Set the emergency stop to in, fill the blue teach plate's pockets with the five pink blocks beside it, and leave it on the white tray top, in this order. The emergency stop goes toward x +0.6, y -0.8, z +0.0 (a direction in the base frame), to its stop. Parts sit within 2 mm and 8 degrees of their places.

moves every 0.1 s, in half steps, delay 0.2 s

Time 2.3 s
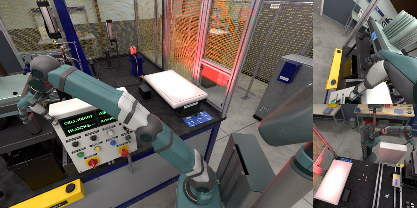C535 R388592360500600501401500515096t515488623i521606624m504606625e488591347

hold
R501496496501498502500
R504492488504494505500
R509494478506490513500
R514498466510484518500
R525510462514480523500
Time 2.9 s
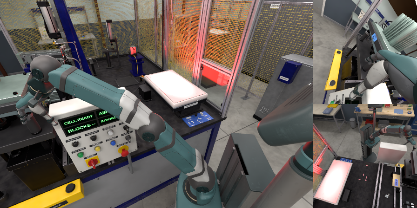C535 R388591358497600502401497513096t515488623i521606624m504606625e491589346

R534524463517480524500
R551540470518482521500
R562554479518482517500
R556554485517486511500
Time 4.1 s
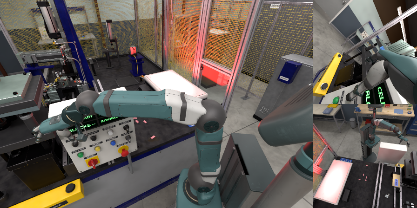C535 R404604349471594520405473485096t515488623i521606624m504606625e534572339

R500456500e500456500
R500456500e500458500
R500464500e500458500
R500482500e502474499
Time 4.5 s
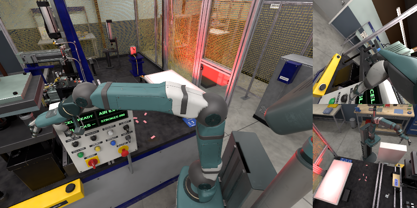C535 R404596349471594520405473485096t515488623i521606624m504606625e534566339

hold
R500500500
hold
hold
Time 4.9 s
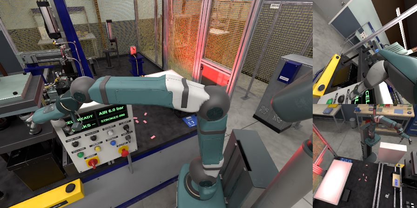C535 R404593349471594520405474485096t515488623i521606624m504606625e534560339

hold
B502500505
B508500518
B516500534
R495502497500500500500 B522501548
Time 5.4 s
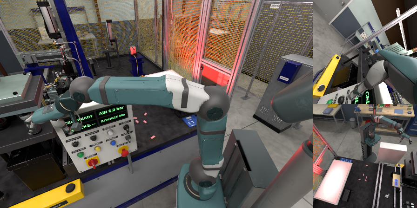C535 R403593347471594519405473484096t515488623i521606624m504606625e534561339

B527501560
R501500497 B531502567
B533502571
B532502571
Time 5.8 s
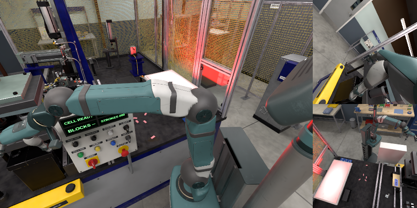C535 R393593324468594514408473470096t515488623i521606624m504606625e525561337

B530502566
B527502558
B522501546
B516501532
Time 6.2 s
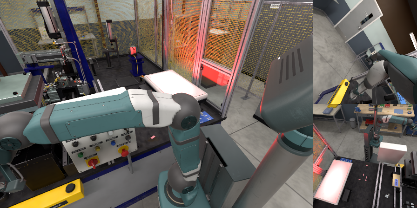C535 R386593292466594508417473452096t515488623i521606624m504606625e512561331

R501498502 B508500517
B499500505
R501498504 B489500499
B479500499
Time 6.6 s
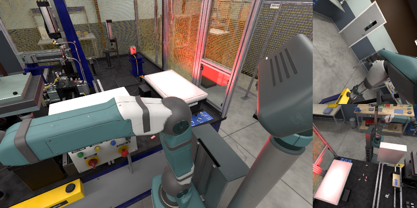C535 R384593278465594505421474445096t515488623i521606624m504606625e505561327

B468500500
B459500500
R504498501 B450500500
B443500500
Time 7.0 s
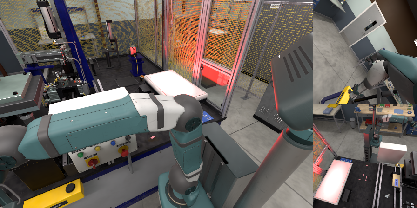C535 R394593282465594505421474445096t515488623i521606624m504606625e513561329

B438500500
B435500500
B432500500
B431500500
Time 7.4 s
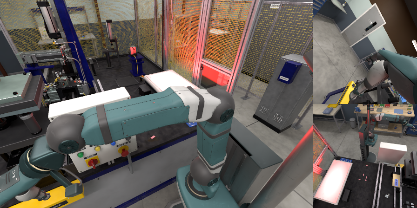C535 R418593289465594505421473445096t515488623i521606624m504606625e536561336

B433500500
B436500500
B441500499
B447500499
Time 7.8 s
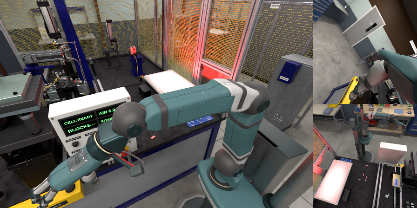C535 R446593298465594505421473445096t515488623i521606624m504606625e564561345

B455500500
B464500500
B474500500
B484500500
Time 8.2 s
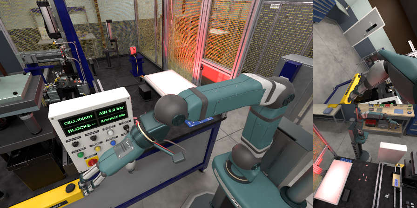C535 R467593304465594505421473445096t515488623i521606624m504606625e586561351

hold
hold
hold
hold
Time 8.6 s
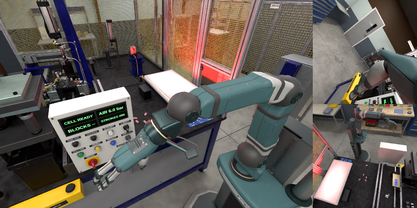C535 R472593306465594505421473445096t515488623i521606624m504606625e593561354

hold
hold
hold
hold
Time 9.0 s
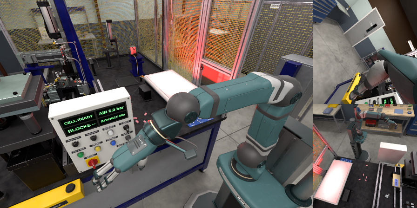C535 R472593306465594505421473445096t515488623i521606624m504606625e593561354

hold
Rm500497500
Ri498500500m500480498
Ri496500500m500453483
Ri495500500m502444459
Rm502460454
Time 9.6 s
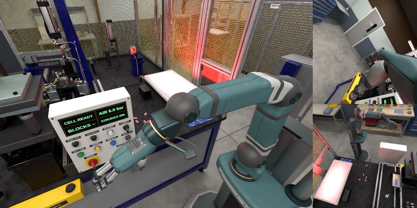C535 R472593306465594505421473445096t515488623i521606624m504600625e593561354

Ri498500500m502484467
hold
Rm500499495
Rt500502501i499498501
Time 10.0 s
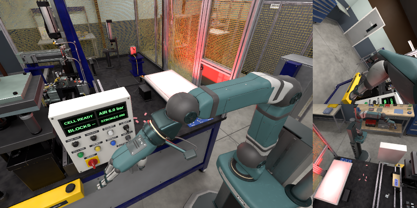C535 R472593306465594505421473445072t515488623i516604624m506544579e593561354

R498508507503498503500t500505501i499496501m500500499
R498520518506496506500i500496501
R494540534512496511500t500506501i500493501
R491562547518494515500t500505501i500493501
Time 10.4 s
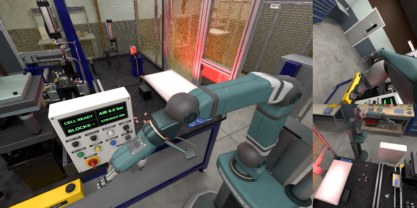C535 R472594306464593506421473445069t515489623i515603625m506543574e593561354

R490578558524492519500i500494500
R490584563525492519500i500496500
R488586565527494518500i500497500
R486588566527494518500i500496498
